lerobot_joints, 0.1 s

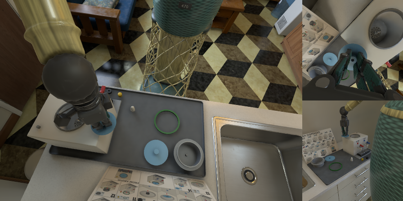R joints 132 20 28 95 135 53 90, 797 -170 254, 0 0 -100, -81 -59 0, 17. Torso joints 811. Base. Camera 919 -3 708, -46 -6 -88, -24 97 6
{"j1.pos": 131.7, "j2.pos": 20.5, "j3.pos": 28.4, "j4.pos": 95.2, "j5.pos": 135.5, "j6.pos": 53.0, "j7.pos": 90.3, "grip.pos": 15, "t1.pos": 811.2, "forward.pos": 0.0, "left.pos": 0.0, "turn_left.pos": 0.0}

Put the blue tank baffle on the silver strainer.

{"j1.pos": 133.0, "j2.pos": 24.5, "j3.pos": 26.6, "j4.pos": 95.7, "j5.pos": 134.2, "j6.pos": 54.3, "j7.pos": 87.2, "grip.pos": 0, "t1.pos": 811.8, "forward.pos": 0.1, "left.pos": 0.0, "turn_left.pos": 0.0}
